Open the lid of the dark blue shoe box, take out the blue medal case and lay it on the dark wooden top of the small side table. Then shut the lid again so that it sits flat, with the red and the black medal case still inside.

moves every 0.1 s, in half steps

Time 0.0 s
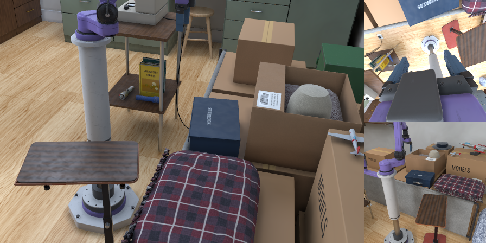C531 R509625640500600500477500403094e450537630

hold
R500516498501498494500
R501538494504496485500
R502564490505496481500
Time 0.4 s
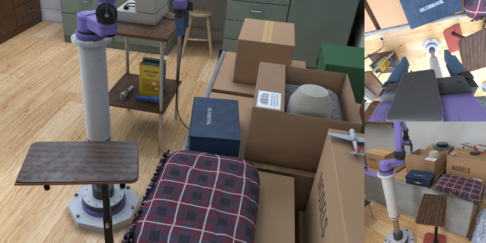C531 R509631639508600502479503402094e449537629

R502588486504496485500
R499606481502496486500
R499612479500496484500
R499612479500498484500
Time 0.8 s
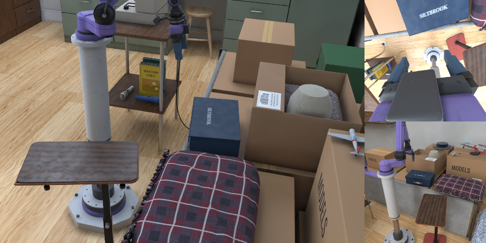C531 R509655635519598503482507402094e460541629

R499612479498498483500
R499612479497498481500
R499612479495498478500e593590501
R501610480494498476500e584606503
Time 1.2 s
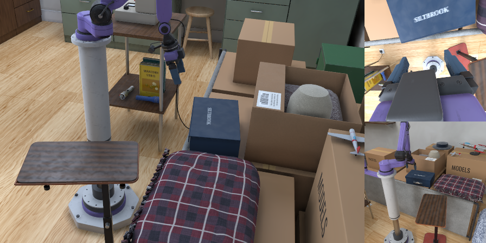C531 R509677631531595501484507401094e481556629

R502606478494498476500e582618502
R505600481494496476500e574630502
R507596481493496471500
R509594482492498467500
